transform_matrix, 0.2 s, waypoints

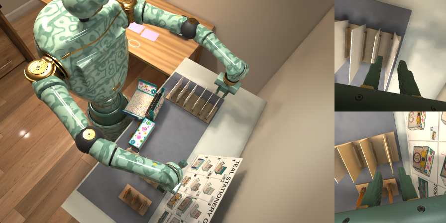R 638 -269 960, -3 0 -100, 100 0 -3, 28. L 632 255 992, -5 -1 -100, 100 1 -5, 28. Base. Camera 667 -402 1875, -20 41 -89, 83 55 7
right matrix: -0.004 0.999 -0.032 0.638 1.000 0.004 0.004 -0.269 0.005 -0.032 -0.999 0.960; gripper: 0.028
left matrix: -0.008 0.999 -0.046 0.632 1.000 0.008 -0.006 0.255 -0.006 -0.046 -0.999 0.992; gripper: 0.028
base: 0.000 0.000 0.000

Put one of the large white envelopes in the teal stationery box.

right matrix: -0.004 0.999 -0.032 0.638 1.000 0.004 0.005 -0.269 0.005 -0.032 -0.999 0.960
left matrix: -0.001 0.999 -0.039 0.639 1.000 0.001 -0.003 0.260 -0.002 -0.039 -0.999 0.992
